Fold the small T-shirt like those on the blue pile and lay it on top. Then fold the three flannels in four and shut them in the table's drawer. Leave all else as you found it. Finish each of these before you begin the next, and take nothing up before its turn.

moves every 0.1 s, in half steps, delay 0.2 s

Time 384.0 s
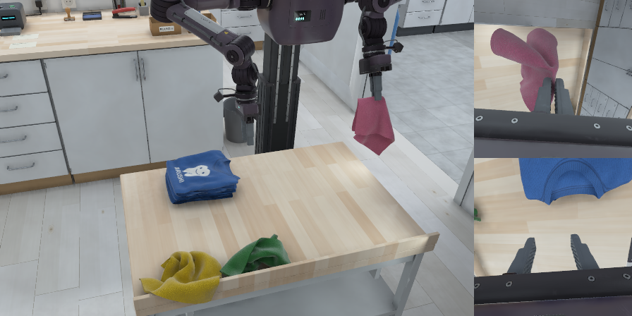C535 R512689546507597475477526594050e446595596 L610653552511588454522453414005e664572618

hold
hold
hold
hold
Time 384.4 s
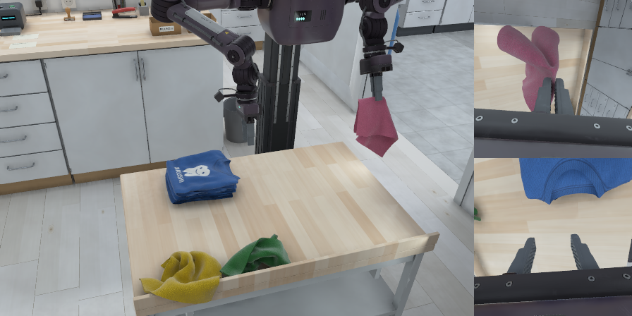C535 R512689546506597475476526594050e446595596 L610653552511588454522453414005e664572618

hold
hold
hold
hold
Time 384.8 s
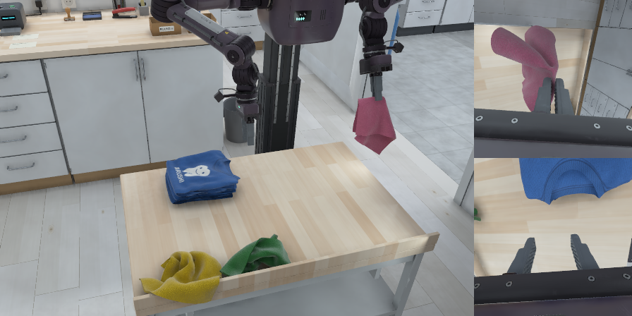C535 R512689546506597475477526594050e446595596 L610653552511588454522453414005e664572618

hold
hold
hold
hold
